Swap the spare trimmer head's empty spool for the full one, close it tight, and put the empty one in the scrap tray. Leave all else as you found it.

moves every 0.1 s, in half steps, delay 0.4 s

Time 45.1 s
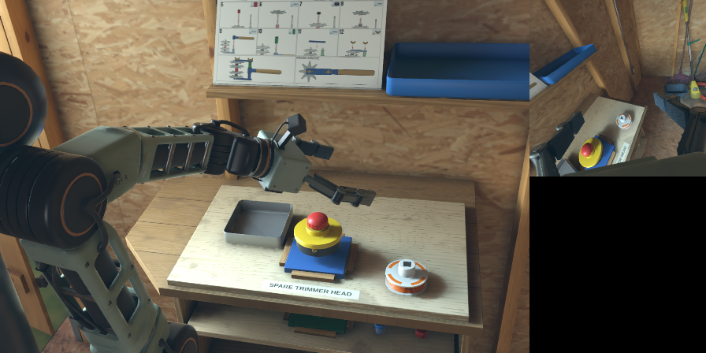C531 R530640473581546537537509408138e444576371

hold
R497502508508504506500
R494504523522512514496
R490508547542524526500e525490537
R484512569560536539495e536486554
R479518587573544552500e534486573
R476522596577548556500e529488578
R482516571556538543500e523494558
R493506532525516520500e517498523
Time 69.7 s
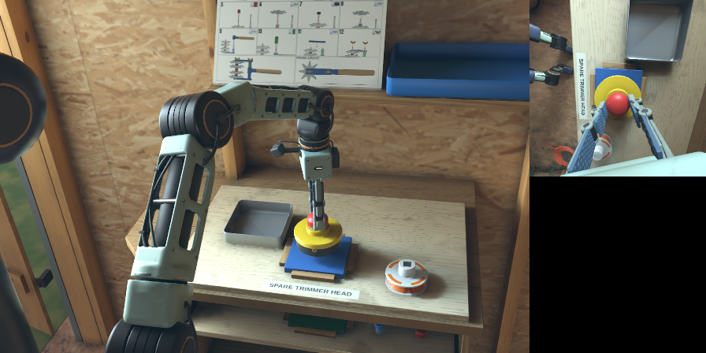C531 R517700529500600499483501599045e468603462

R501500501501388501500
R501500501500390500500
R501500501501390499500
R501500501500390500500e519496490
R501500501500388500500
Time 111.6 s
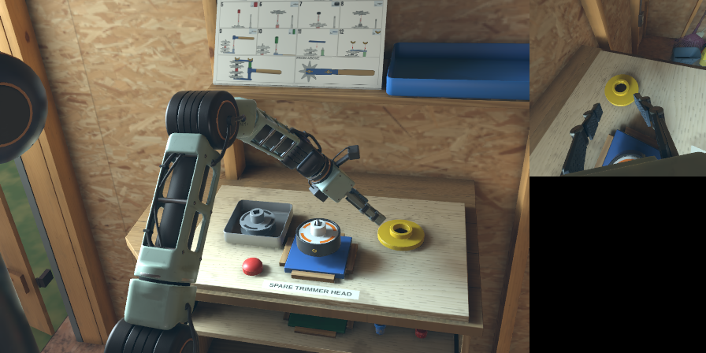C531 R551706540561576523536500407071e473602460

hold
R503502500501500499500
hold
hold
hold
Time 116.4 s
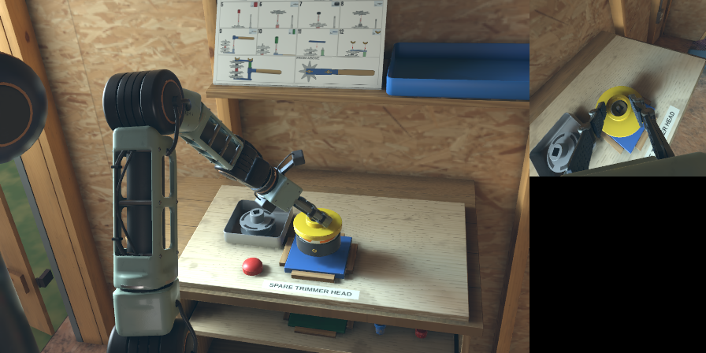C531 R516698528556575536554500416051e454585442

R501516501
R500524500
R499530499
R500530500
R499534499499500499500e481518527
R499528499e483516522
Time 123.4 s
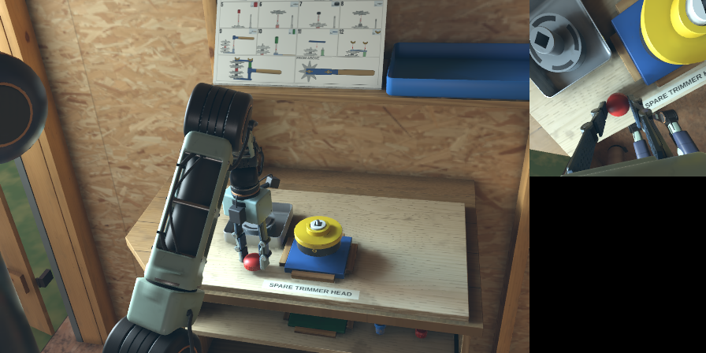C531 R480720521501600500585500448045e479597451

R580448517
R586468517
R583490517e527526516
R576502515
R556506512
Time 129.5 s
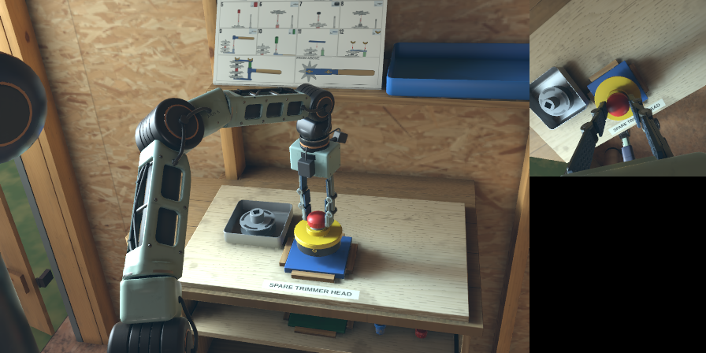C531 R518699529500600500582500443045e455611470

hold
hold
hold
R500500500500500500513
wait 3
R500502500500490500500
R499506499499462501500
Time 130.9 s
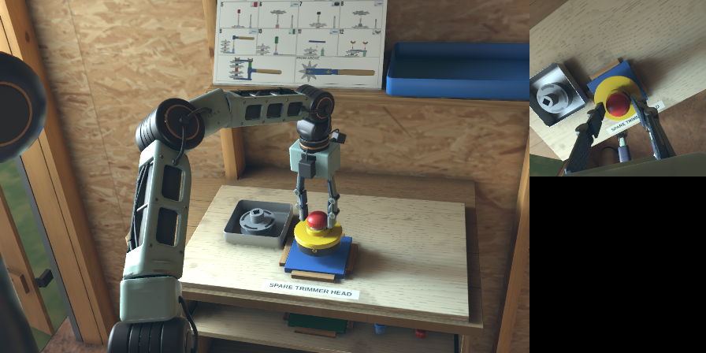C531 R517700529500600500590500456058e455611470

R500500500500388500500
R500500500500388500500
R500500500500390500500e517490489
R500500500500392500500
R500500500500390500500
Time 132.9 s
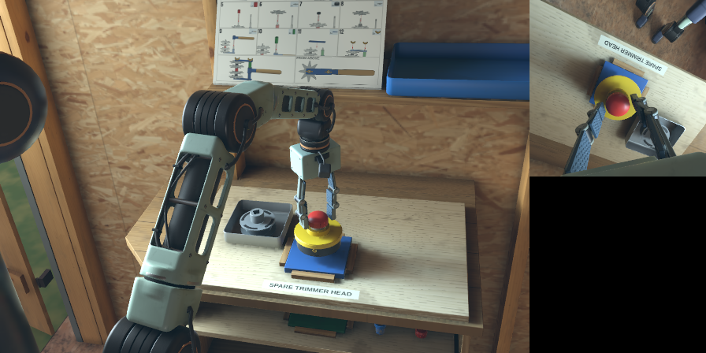C531 R518700529500600500414500449058e478601456

R500500500499390499500
R500502500500390500500
R500500500500390500500
R500500500500396500500
R500500500500410500500
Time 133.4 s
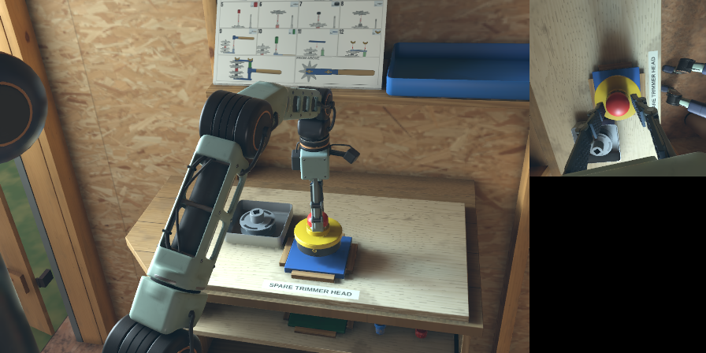C531 R518700529500600500501500400058e485601453

R500500500500434500500
R500500500500466500500
hold
hold
R500500500500502500476
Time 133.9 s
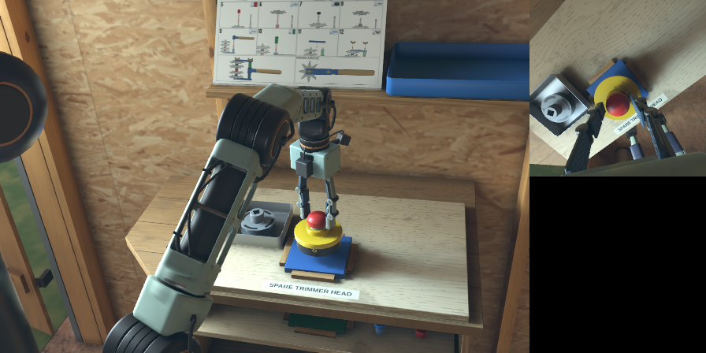C531 R518700529500600500580500441058e491602450

hold
hold
hold
hold
hold
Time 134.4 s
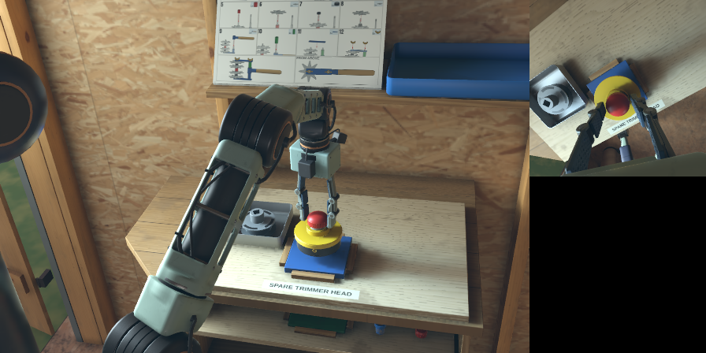C531 R518700529500600500585500448052e492602450

hold
hold
R500500500500530500500
R500500500500564500500
R500500500500588500500
R500500500501602501500
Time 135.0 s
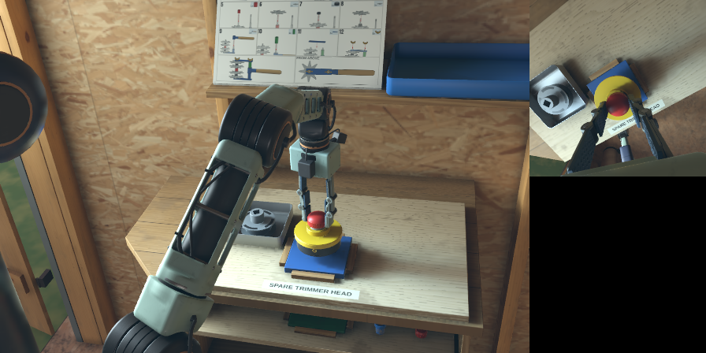C531 R518700529500600500585500448045e492602450

R500500500501608501500
R500500500501612501500e470494512
R500500500501612501500
R500500500500612500500
R500500500500610500500
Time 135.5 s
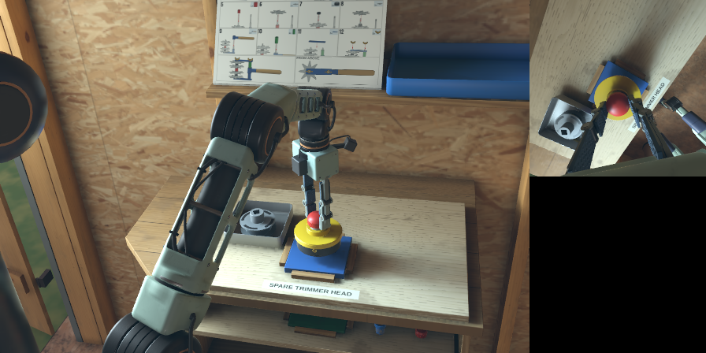C531 R518700529500600500540500409045e488601451

R500500500500612500500
R500500500500610500500
R500500500501610501500
R500500500500610500500
R500500500500610500500
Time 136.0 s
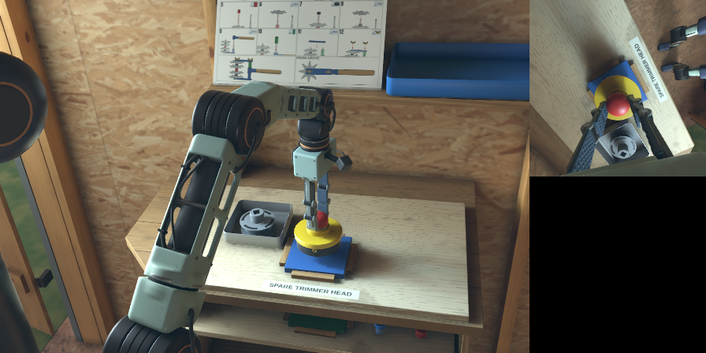C531 R518700529500600500441500419045e481601455

R500500500500612500500
R501500501500612500500
R501500501501610501500
R501500501500610500500
R501500501501612501500e473508515
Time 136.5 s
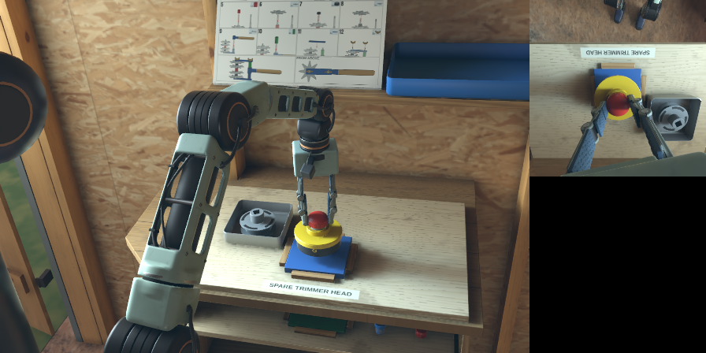C531 R518700529500600500400500509045e475601457

R500500500501612501500
R500500500500612500500
R501500499500610500500
R501500499500612500500
R501500499500612500500
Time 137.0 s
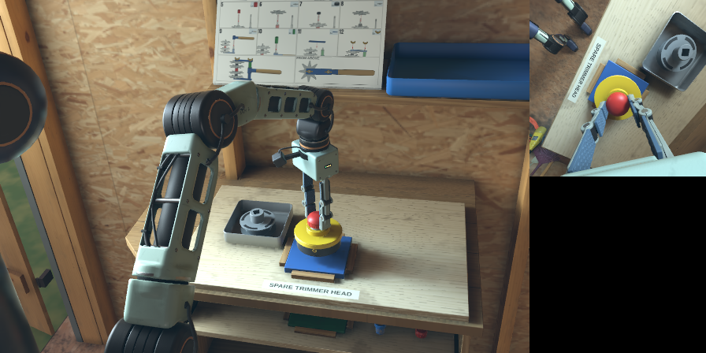C531 R517700529500600500458500591045e469602461

R501500499500610500500
R501500499500610500500
R501500499500610500500
R501500499500610500500
R501500499500610500500e474518517
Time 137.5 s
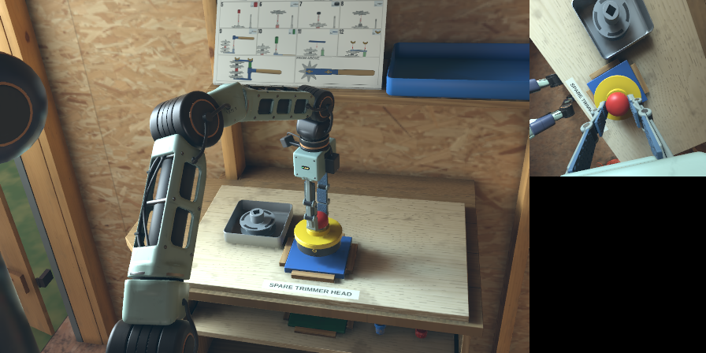C531 R517700529500600500558500582045e463605465

R501500499500608500500
R501500499500596500500
R501500499500576500500
R501500499500544500500
hold
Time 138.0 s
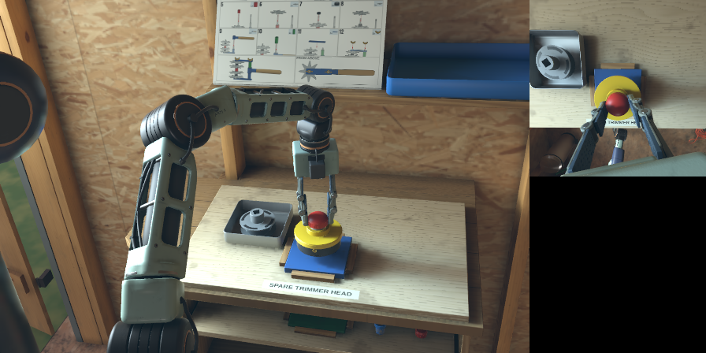C531 R518700529500600500600500492045e457609469

R501500499500502500500
hold
R501500499500500500513
hold
hold
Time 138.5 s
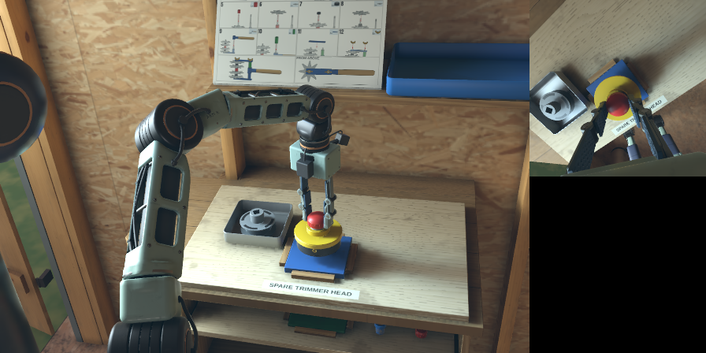C531 R518700529500600500580500439045e454611471

hold
R499500501500494500500
R499500501500468500500
R499500501500438500500
R500500500500414500500
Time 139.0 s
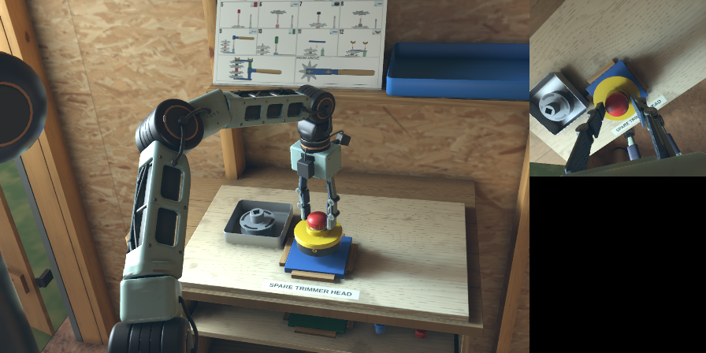C531 R518700529500600500579500439058e454611471

R500500500500398500500
R500500500500390500500
R500500500500388500500
R500500500500388500500e516488487
R500500500500390500500
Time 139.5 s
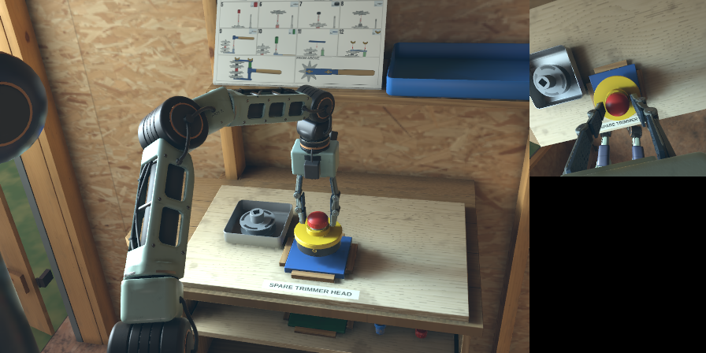C531 R518700529500600500599500485058e457609469

R500500500500388500500
R500498500500388500500
R500500500500388500500
R500500500500390500500
R500500500500390500500
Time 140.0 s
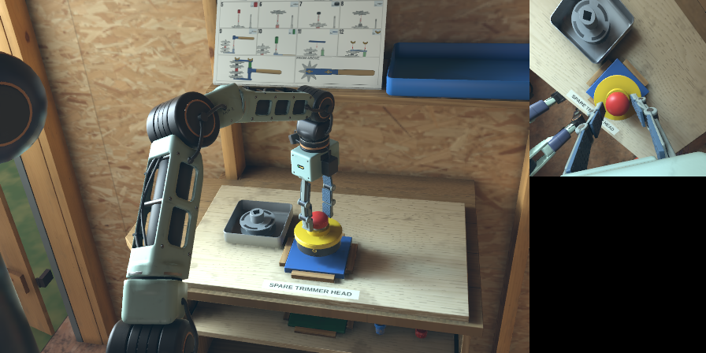C531 R518700529500600500563500578058e462606466

R500500500500388500500
R500500500500388500500
R500500500500390500500
R500500500500390500500
R500500500500390500500e516496490
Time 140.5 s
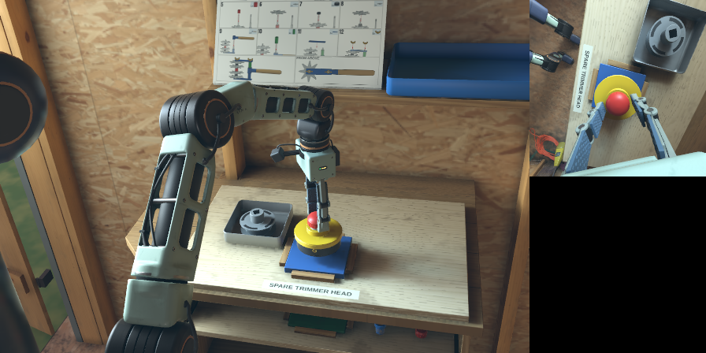C531 R518700529500600500463500593058e468603462

R500500500500390500500
R499500501500390500500
R501500501500390500500
R500500500501388499500
R500500500501388499500
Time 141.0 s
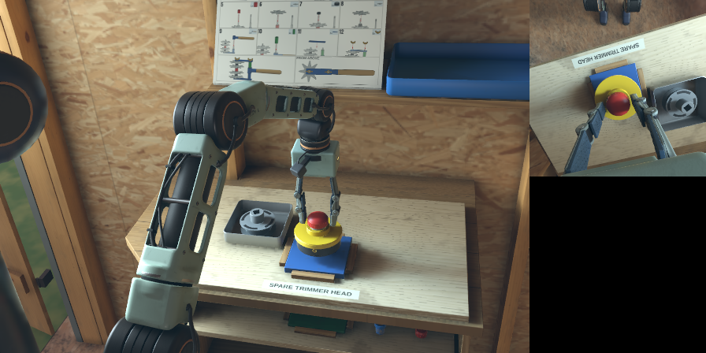C531 R518700529500600500401500515058e474601458

R500498500500388500500
R501500499499390499500
R500502500500390500500
R499500499500388500500
R500500500500390500500
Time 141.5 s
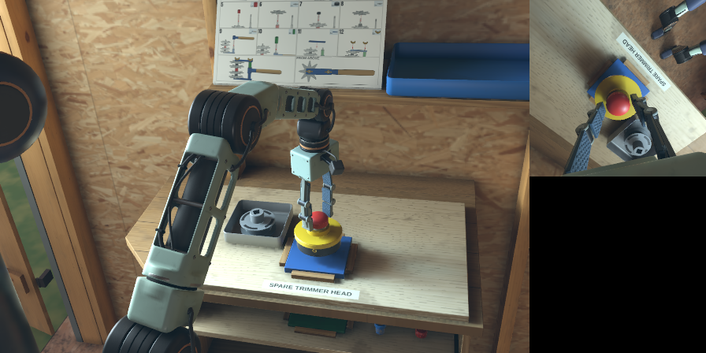C531 R518700529500600500437500422058e481600455

R500500500500388500500
R500500500500392500500
R500500500501406499500
R500500500501426499500
R500500500500456500500
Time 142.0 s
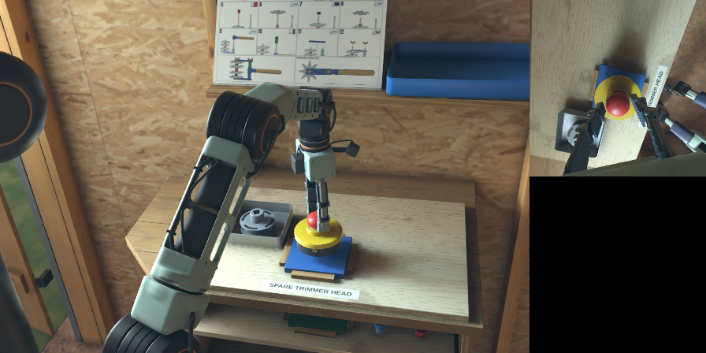C531 R518700529500600500535500406058e487601452

hold
hold
R500500500500502500477
hold
R500500500500500500500
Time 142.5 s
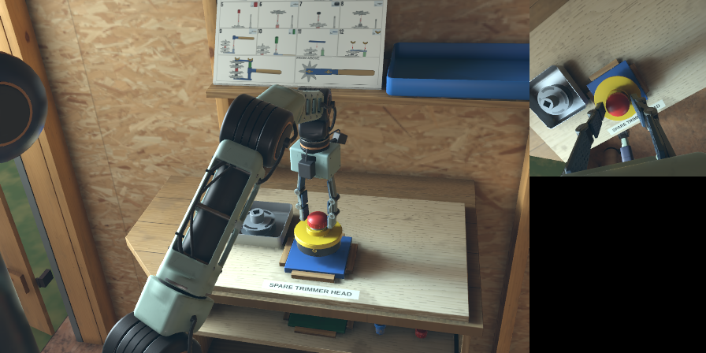C531 R518700529500600500586500448058e492602449

hold
hold
hold
hold
hold
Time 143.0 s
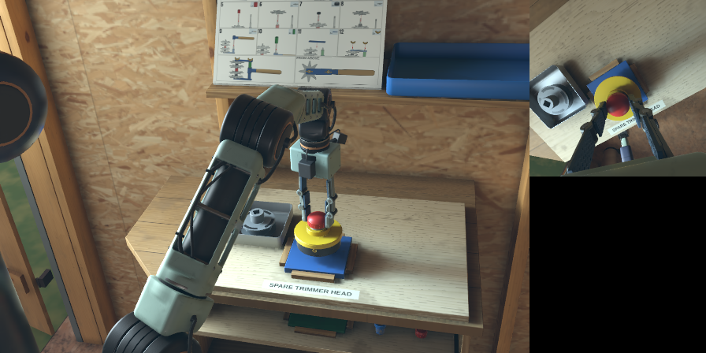C531 R518700529500600500585500448046e492602449

R500500500500530500500e486496505
R500500500500564500500
R500500500500588500500
R500500500500602500500
R500500500500610500500
R500500500500610500500
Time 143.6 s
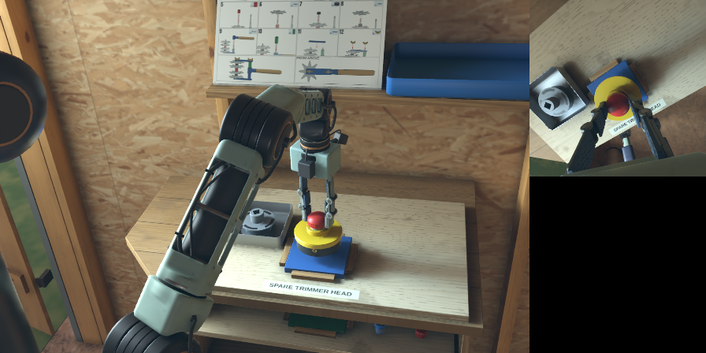C531 R518700529500600500581500441045e491602450

R500500500501610501500
R500500500501612501500
R499500501501610501500
R499500501501612501500
R499500501501612501500
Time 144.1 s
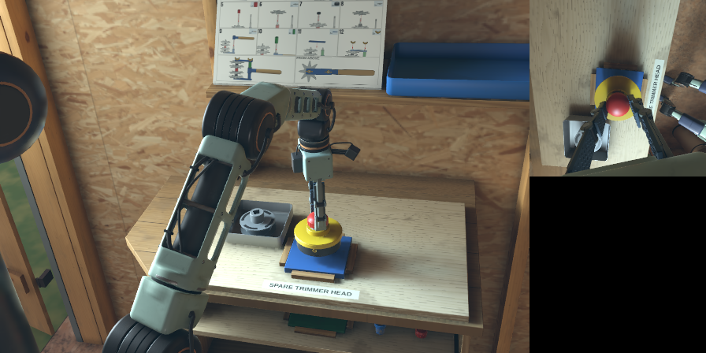C531 R518700529500600500500500400045e485601453

R500500503501610501500
R500500503501612501500
R500500503500614500500
R501500501500610500500e473504515
R501500501501610501500
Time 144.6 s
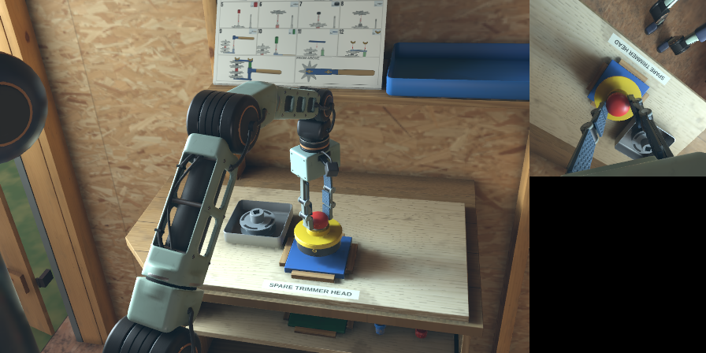C531 R518700529500600500414500449045e479600455

R501500501501612501500
R501500501501610501500
R501500501501612501500
R501500501501612501500
R503500500501612501500
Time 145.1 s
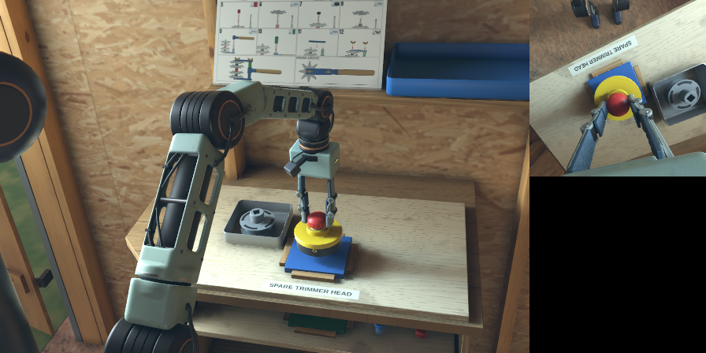C531 R517700529500600500413500550045e473601459

R503500500501612501500
R503500500503610500500e473510515
R503500500501612499500
R501500499501610499500
R501500499500612500500
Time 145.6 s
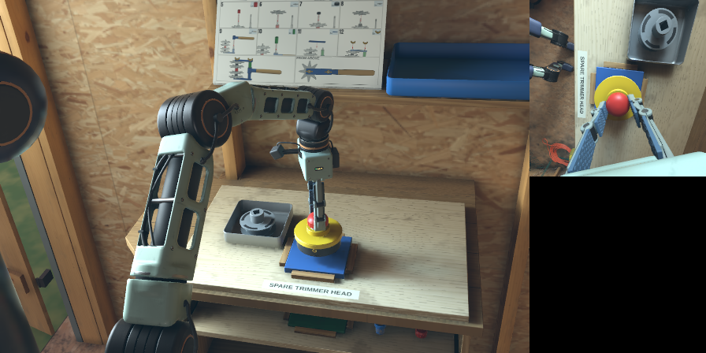C531 R517700529500600499499501600045e467603463

R501500499500610500500
R501500499500612500500
R501500499500612500500
R500500497500608500500
R500500497500594500500
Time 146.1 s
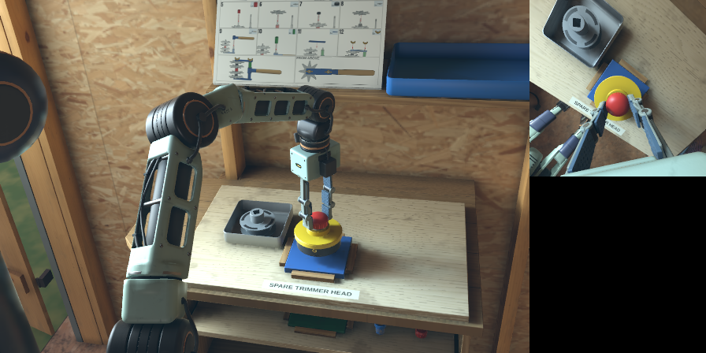C531 R517700529499600500586501551045e461607467

R500500497500576500500
R500500497500544500500
R500500497500516500500
hold
hold
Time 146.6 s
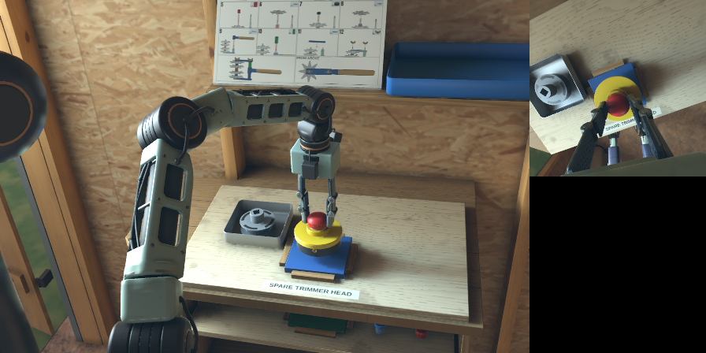C531 R518700529500600501590500456045e456610470

R500500497499498501513
hold
hold
R499500501
R499500501501494499500
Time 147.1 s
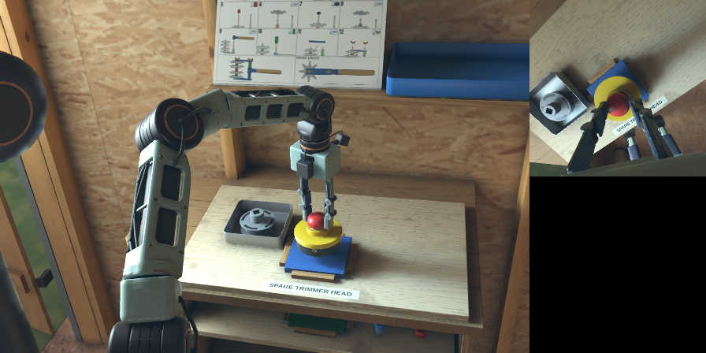C531 R518700529500600501579500439045e455611471

R500500500501470499500e497498500
R500500500500440500500
R500502500500414500500
R500500500500398500500
R500500500499392499500
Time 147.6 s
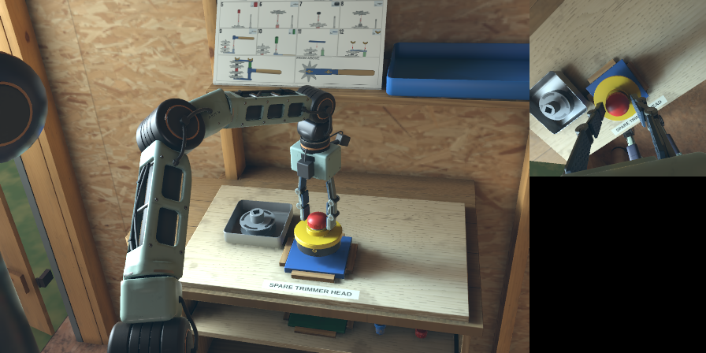C531 R518700529500600500581500441058e455611470

R501500501500388500500
R500500500500388500500
R500498500501388499500
R500500500501390499500
R500500500500390500500
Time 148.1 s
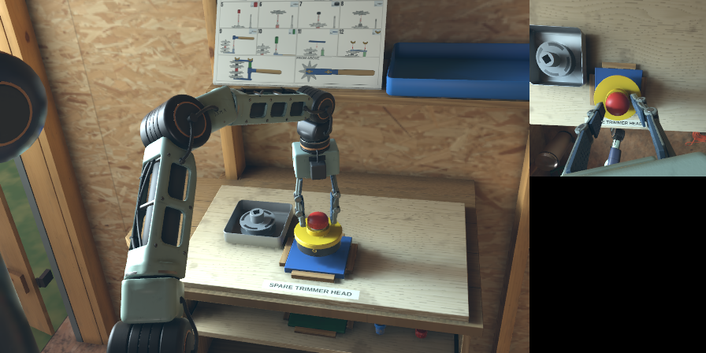C531 R518700529500600500599500517058e459608468

R500500500500390500500
R500498500500390500500e517494489
R500500500500388500500
R500502500499390499500
R500500500500390500500
